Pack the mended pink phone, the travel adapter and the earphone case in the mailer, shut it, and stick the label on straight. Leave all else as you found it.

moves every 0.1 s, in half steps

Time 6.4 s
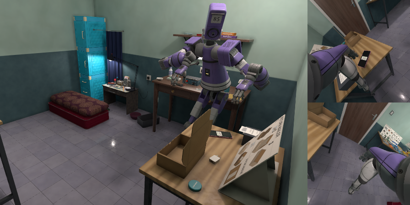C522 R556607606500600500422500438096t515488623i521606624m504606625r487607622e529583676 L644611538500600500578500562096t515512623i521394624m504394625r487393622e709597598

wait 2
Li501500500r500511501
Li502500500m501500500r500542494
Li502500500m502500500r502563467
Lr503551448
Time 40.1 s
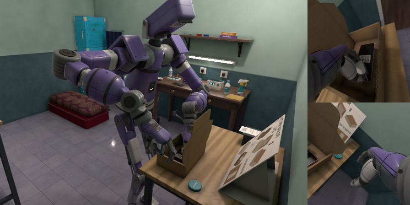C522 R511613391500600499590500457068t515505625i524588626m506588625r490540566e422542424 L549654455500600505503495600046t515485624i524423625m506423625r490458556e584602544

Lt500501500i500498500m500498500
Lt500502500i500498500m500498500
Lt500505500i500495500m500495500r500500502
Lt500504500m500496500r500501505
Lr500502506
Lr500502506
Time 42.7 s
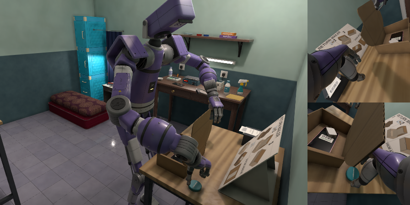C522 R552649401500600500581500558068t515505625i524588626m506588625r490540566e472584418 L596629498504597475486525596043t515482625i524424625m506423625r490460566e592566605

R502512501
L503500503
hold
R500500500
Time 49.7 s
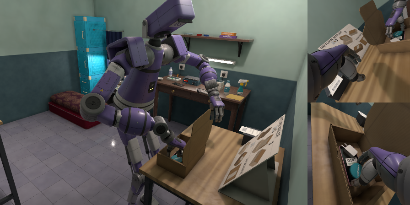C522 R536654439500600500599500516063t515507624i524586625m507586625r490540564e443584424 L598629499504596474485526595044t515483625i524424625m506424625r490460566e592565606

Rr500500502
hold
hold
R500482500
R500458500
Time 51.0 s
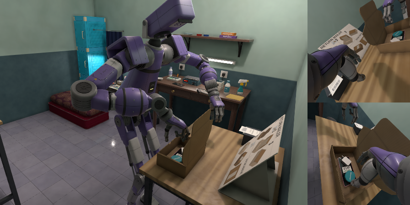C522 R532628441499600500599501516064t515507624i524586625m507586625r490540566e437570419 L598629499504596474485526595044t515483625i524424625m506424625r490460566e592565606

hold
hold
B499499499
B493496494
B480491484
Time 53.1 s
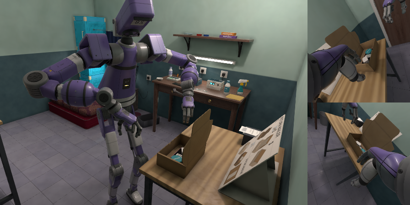C522 R476628449499600500600501496064t515507624i524586625m507586625r490540566e378570447 L552629492499596474505526596044t515483625i524424625m506424625r490460566e568565598

hold
R514494483509506496500t500501500i500499500m500499500 L511494497497490510500t500499500i500501500m500501500
R531488464516514491500t500506500i499497500m500497500r500500499 L525488491494480520500t500498500i500502500m500502500
R548482444525522486500t500502500i500498500m500498500r500500501 L538484489490474527500t500495499
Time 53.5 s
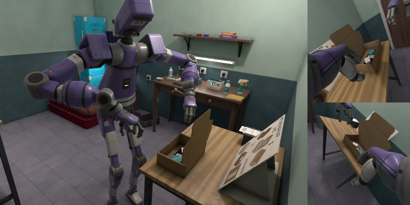C522 R480627445504600508599497489059t515510624i524584625m507584625r490540565e380571446 L554627491493595471494529596042t515481625i524425625m506425625r490460566e568565598

R555480436531526485500t500505500i500495500m500495500 L540482490488472530500t500498500
R560476430534528484500t500504500i500495500m500495500r500500501 L541482490487470532500t500497500i500501500m500501500
R560476430532528483500i500495500m500495500 L540482490489470533500t500493499i500504499m500504499r500500498
R559478432532526483500t500504500i500495500m500495500 L539484491490470531500t500499500i500501500m500501500r500500501
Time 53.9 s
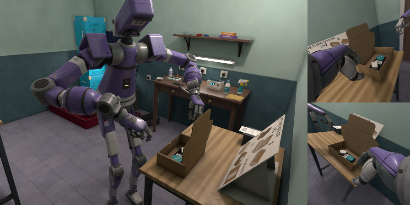C522 R493622432518594529595491469049t515514624i524579625m507579625r490540567e388576443 L562623489479589460468532589033t515476624i524428625m506428625r490460565e567564600

R558480434532526483500t500504500i500495500m500495500 L539484491488470530500t500495499i500503500m500503500r500500499
R559482432532528483500t500504500i500495500m500495500 L540484490488470530500t500503501i500500501m500500501r500500501
R559482432532528483500t500504500i500495500m500495500 L539482487490470531500t500499500m500501500
R559480432532528483500t499504500i500495500m500495500 L537480486490470531500t500493499i500503499m500503499r500500499
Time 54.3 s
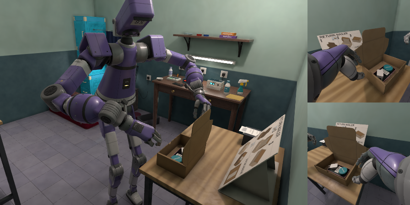C522 R506617418536582545586490450038t516519625i524572625m507572625r490540567e399582441 L570619486470580449443528577032t515476624i524428626m506429625r490460566e566566601

R559480432532528483500t499504500i500496500 L535480485488468530500t500500501i500502500m500502500r500500501
R558478434532528483500t500504500 L535482485488468530500t500498500i500502500m500501500r500501500
R559478436532528483500i500498500m500499500r500500499 L534482484490470531500t500504501m500500501r500500501
R563482443532528483500t501508498i499496499m500496499r500500498e565506494 L531480480490470531500t500502500
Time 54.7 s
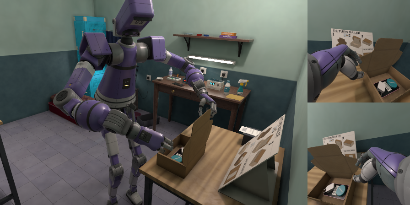C522 R519612405554565554574495433031t515523624i524569625m507569625r490540566e412586439 L576615483466569436423518561029t515474624i524430625m506430625r490460566e564571601

R565488451529528484500t500502500i500499500m500499500r500500499 L530482478488470530500
R555498470522520489500i500501500m500501500 L529484472488470530500
R540506490513512493500r500500501 L526488469488470530500
R522508501t500499500 L515494467491476525500
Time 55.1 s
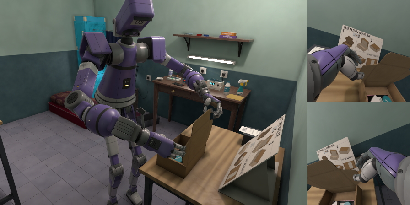C522 R529611400565553555565500424029t515525624i524569625m507569625r490540566e424587439 L582611476467556424409504542030t515476624i524431625m506430625r490460566e561581598

R510504503 L504504471494484515500
L501504478498492508500
R502500501 L499502488
hold
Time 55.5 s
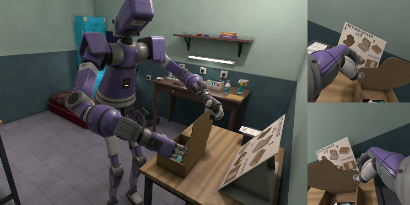C522 R530612401565553555565500424030t515525624i524569625m507570625r490540566e425588439 L582612472468553422407500538030t515476624i524431625m506430625r490460566e559587593

hold
hold
R513512509500502500500t500502500i500498500m500498500 L495510484t500497500i500502500m500503500
R527522521i500499500m500499500 L488522467498500499500i500501500m500502500e494528469
R533528527t500507499i500497500m500497500r500500498 L487528461t501492499i500503500m500504499r500500498e490534463
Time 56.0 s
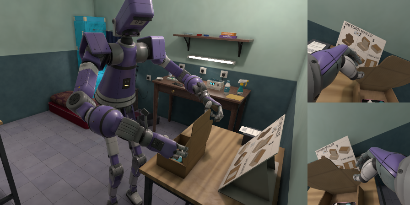C522 R532614403565553554564500423027t515526624i524568625m507568625r490540566e426589440 L581614469468553421407500538027t515474624i524432625m506432625r490460566e559590590

R530524521t500504500i500496500m500496500r500499500 L487524466t500496500i500504500m500504500r500501500
R517514514t500503500i500496500m500496500r500500501 L493514480t500497500i500505500m500505500r500500501
Rt500499500i500499500m500498500r500500501 Li500501500m500501500r500500501
R500500500t500504499i500498499m500498499r500501500 Lt500493498i500503499m500503499r500499499
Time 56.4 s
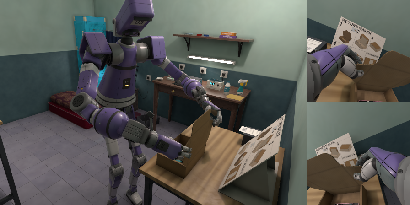C522 R537617406565553554564500423019t515530624i524564625m506565625r490540566e429591441 L580617465468553421407500538018t515469624i524436625m506437625r490460566e557594586

Rt500500501i500498500m500498500 Lt500497500i500505500m500504500r500500499
R500500500502500501500t500502501i500496501m500496501 Lt500497500i500504500r500500501
Rt500502501i500497501 Lt500499501i500503501m500504501r500500501
R500500500t500505500i500495500m500495500 Lt500497500i500505500m500505500
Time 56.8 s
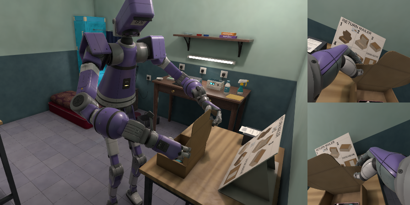C522 R536617406565553554564501423014t515532625i524561626m506561626r490541566e429590441 L580617465468553421407500538010t515465624i524440625m506441625r490460566e557594586

Rt500506500i500493500m500494500 L498500499t500497500i500505500m500505500
Rt500506500m500494500 Lt500496500i500506500m500506500
Rt500505500i500494500m500495500 Lt500496500i500505500m500506500
Rt500506499i500495499m500494499 L500500500t500499500i500502500m500501499
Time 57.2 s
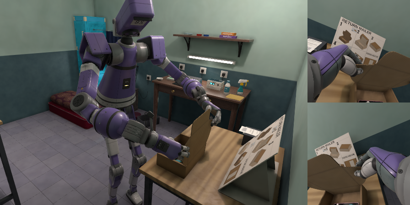C522 R537617406565553554564500423002t515538625i524554626m507555626r490541566e429590441 L580617465468553421407500538001t515463625i524446626m507446626r490460566e557594586

Rt500503499i500497499m500497499 Lt500494497i499502498m500503497r500500499
Rt501508497i499496498m499496497r500500499 Lt501489496i499504498m499505496r500500497
Rt501514494i498494497m499494496r500500497 Lt501487495i499505497m499507496
Rt501515494m499493496 Lr500500497
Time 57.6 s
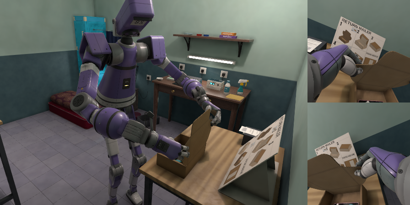C522 R537617406565553554564501423000t515539624i524552625m506554625r490541565e429591441 L579617465468553421407500538000t515461624i524448625m506446625r490460564e557594585

Rr500500497 Lm499508497r500500497
R500500500r500500497
R500500500500502500500 L500500500500498500500r500500497
R493500505499514502500i498494498r500500497 L491500504502488501500
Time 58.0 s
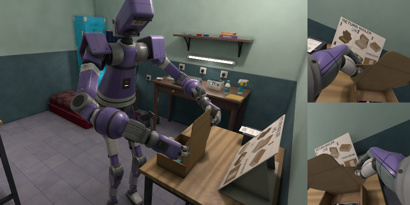C522 R537617406566553554563501422000t515540624i524552625m506554625r490541561e429591441 L579617464469553421407501536000t515461624i524448624m505446626r490460560e557594585

R486502513498526504500 L482502508503476499500t502488496m500507496r500499497
R482502520499532502500r500501497 L475502509503468499500
R484502525499534502500 L474500506500464500500
R489502528500534500500 L473500504500462500500m500509496r500499498
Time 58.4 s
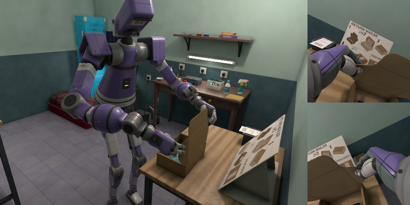C522 R534617409575555537544500410000t514540624i523552625m506556626r490542557e419591442 L576617466488554417401501515000t514460623i524448624m506445626r490459558e546606584

R493500530500536500500t503513496m499490496r500501498 L470500500502462501500
R496500532500538500500 L468500496502462501500e429550451
R498500533501538503500e516564563 L465500493502464501500t504490497i498504499m498511495r500499499e432544445
R503502536502538501500t504510496i499492496m500489494r500501500e527558564 L463502489502464501500e429538437
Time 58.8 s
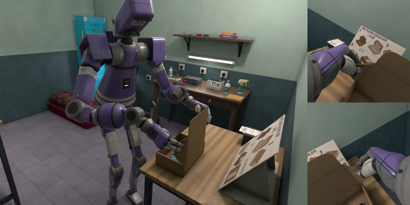C522 R532617413581556515519500402000t514542624i523554626m506556626r490543556e417603453 L572617467510555417401500488000t514458623i524446625m506444626r490457556e532616575

R506504535500536500500e535556566 L463504485500464500500t504492497i498507498m499512494e430532435
R505504537500536500500 L463506485500462500500e434526433
R503506536502536501500i498490497m499493497 L463508485501464503500m500509495e448516436
R502508538502538501500 L462510486501464503500e464508440
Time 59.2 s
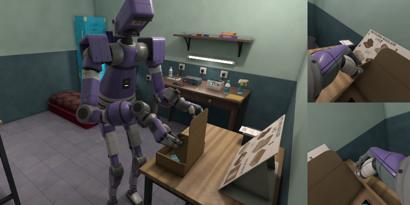C522 R532617418583556497496500400000t516540624i524555626m507553624r490543556e424613466 L567617466529555422406500465000t516461624i524445626m507447625r490457556e519621563

R500512538500534500500 L461514488500468500500t501489496m499506497e478502452
R490520540499526497500 L458522498496476498500e490500476
R482528538500514496500 L458530507496488498500e502500505
R476538532501504494500 L458538514495496497500e509500525
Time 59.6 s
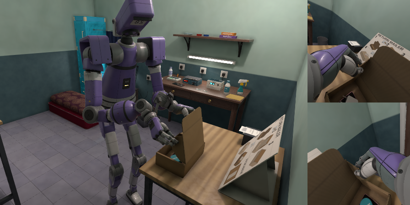C522 R528621424582553479476499403000t517539624i525556627m507553625r490543556e427619478 L560621467545552428415501448000t517461624i524444626m507447625r490457556e517621558

R476544528501500494500 L463542514495500497500e503502533
R478546524501498494500 L467546514494504499500e491504534
R481550522501498494500 L471550512496504500500
R485554519500498496500t500513496m499495498 L475552509495504497500t498489496i498509497
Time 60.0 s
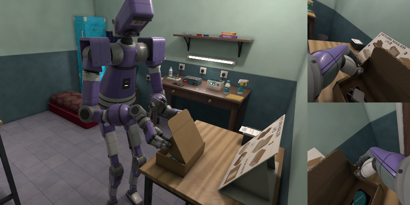C522 R522628428585548479476500403000t517539624i525555627m507553625r490543556e419621486 L554629471547548425415500447000t517461624i524444626m507447625r490457556e516622565

R489552517498498495500 L481552506495504497500e475502525
R491552513499498493500 L484552505495504497500e480502521
R494544511 L486544504496502500500e488500514
R498530508501498498500 L491530500497502501500
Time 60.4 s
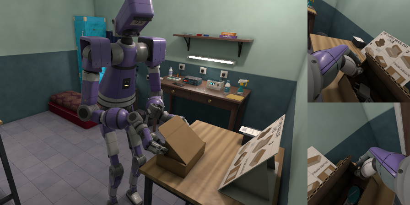C522 R520637430587544478476499403000t516539625i525555627m506553625r490543556e415622492 L551637473548543423415500447000t516461624i524444626m507447625r490457556e512622570

Li498510496
hold
R505506503 L498504495502504501500i498508496
hold
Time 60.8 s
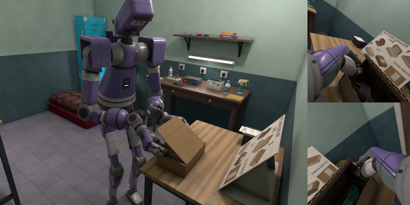C522 R520637430587543478476499403000t516539625i525555627m506553625r490543556e415622493 L551638473548543423415500448001t516461624i524444625m507447625r490457556e512622570

Rt501511496i497491496m500497498 Li498510496
Rt500504499i499497499m500499500
Rt500499500i500501500m500501500
Ri500501500m500501500
Rt500498500i500501500m500502500 L496504495
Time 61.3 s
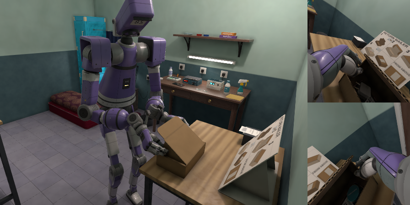C522 R520637431587543478476500403003t516538625i525558627m506554625r490543556e415622493 L551638473547543423415500448000t516461624i524445625m507447625r490457556e512622570

Rt500497500i500502500m500503500
Rt500494500i500506499m500506500r500499501
Rt499492500i500511499m500511500r500499505
Rt499494500i499507498m500511500r500497507
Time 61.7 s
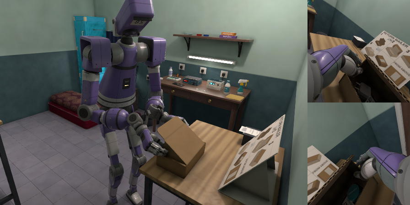C522 R520638431587544479477500403015t516532625i525564626m506561625r490542558e415622492 L551638473547543423415500448000t516461624i524445625m507447625r490457556e512622570

Ri498504499r500498507
R497500501i499498500m500501500r500499505
R480496507i500497500m500498500
R460492510499498502500m500497500r500500502
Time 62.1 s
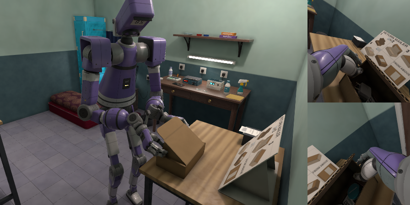C522 R519637431587544479477500403022t515529625i524566625m506567625r490541565e413622493 L551638473547543423415500448000t516461624i524445625m507447625r490457556e512622570

R443486501493486505500i500498500e426482476
R440478486483474511500e405464440
R440468472474462515500e398444411
R449460468467456519500e405424397
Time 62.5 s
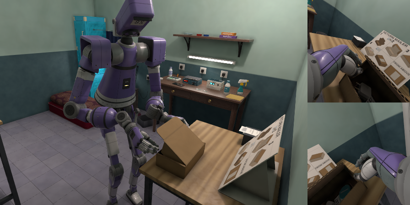C522 R507633430587548488493488401021t515529625i524565625m506565625r490540566e396615483 L551638473547543423415500448000t516461624i524445625m507447625r490457556e512622570

R465454472465454520500e424416396
R483450482463454519500t500499500i500501500m500501500e447412401
R495446488463452519500e463410405
R500442491462452520500
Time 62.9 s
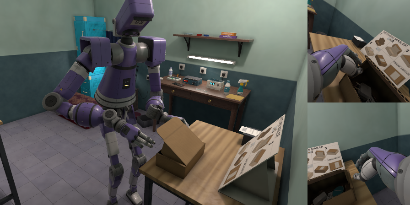C522 R503624426581559502528464411022t515528625i524565625m506565625r490540566e384598463 L551638473547543423414500448000t516461624i524445625m507447625r490457556e512622570

R505444496462454520500t500499500i500501500
R508448502463454519500t500498500i500502500m500502500
R514450517464454521500t500496500i500504500m500504500
R520454527464456524500t500498500i500502500m500502500
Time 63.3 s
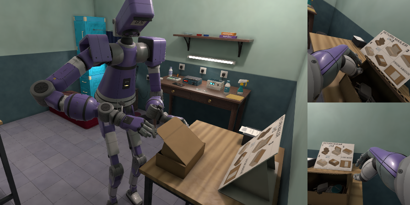C522 R504613428570571509559450437026t515526625i524567625m506567625r490540566e383579447 L551638473547543423415500448000t516461624i524445625m507447625r490457556e512623570

R528462545463456526500t500494500i500506500m500506500e532422445
R536470560464458528500t500498500i500501500m500501500e543442453
R542476575463456530500t500494500i500506500m500506500
R540486578465462531500t500499500i500501500m500501500
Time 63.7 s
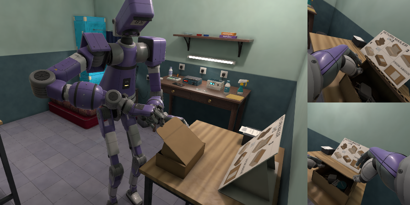C522 R510607439552585507583452472034t515522625i524571625m506571625r490540566e391565437 L551638473547543423414500448000t516461624i524445625m507447625r490457556e512622570

R535494582478486536500t500494500i500507500m500507500
R534502589493514542500t500499500i500501500m500501500
R532506592499534545500t501493500i500506500m500506500
R526512582501540541500t501498500i500501500m500501500e655522486
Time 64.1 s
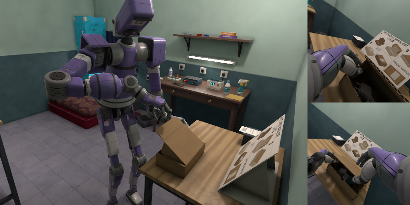C522 R516608456526596498593474473043t515518625i524576626m506576625r490540566e412566430 L551638473547543423414500448000t516461624i524445625m507447625r490457556e512622570

R515522565503536533500t500493500i500506500m500506500
R504534543503530524500t500490500i500510500m500510500
R496538525502524513500t500485500i500515500m500515500
R494534515502518508500t500488500i500512500m500512500 Lt499491497i498506498m499504498
